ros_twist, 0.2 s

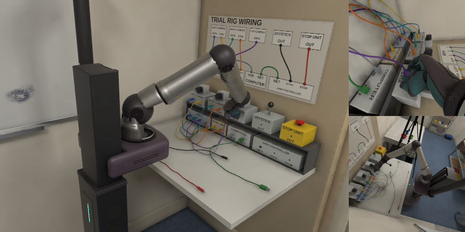R 688 33 162, 66 4 -75, -1 100 5, 5, tips 22 33 106, 18 60 108, 7 46 62, -10 43 56, -22 42 51. Base. Camera -447 -806 683, 60 71 -36, 77 -64 4

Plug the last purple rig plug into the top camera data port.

twist: {linear: {x: 0.008, y: 0.005, z: 0.003}, angular: {x: 0.01, y: 0.02, z: -0.16}}
gripper: {position: 0.000}
thumb: {thumb_x: 0.000, thumb_y: 0.000, thumb_z: 0.000}
index: {index_x: 0.000, index_y: 0.000, index_z: 0.000}
middle: {middle_x: 0.000, middle_y: 0.000, middle_z: 0.000}
ring: {ring_x: 0.000, ring_y: 0.000, ring_z: 0.000}
little: {little_x: 0.000, little_y: 0.000, little_z: 0.000}
cmd_vel: {linear: {x: 0.000, y: 0.000}, angular: {z: 0.00}}
